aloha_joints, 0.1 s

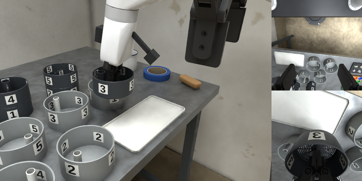R joints 133 -40 -98 102 -47 69 -141, 600 -165 146, 15 2 -99, -14 99 0, 2. L joints 36 -15 11 102 3 93 -134, 318 34 330, 0 0 -100, 0 100 0, 89. Camera 271 286 393, 44 -77 -46, -86 -51 3
[0.623, -0.257, 0.187, 1.776, 0.048, 1.618, -2.335, 1.00, 2.328, -0.698, -1.707, 1.775, -0.812, 1.207, -2.469, 0.02]

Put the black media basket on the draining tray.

[0.623, -0.256, 0.187, 1.775, 0.048, 1.618, -2.335, 1.00, 2.058, -0.660, -1.537, 2.010, -0.793, 1.135, -2.461, 0.00]
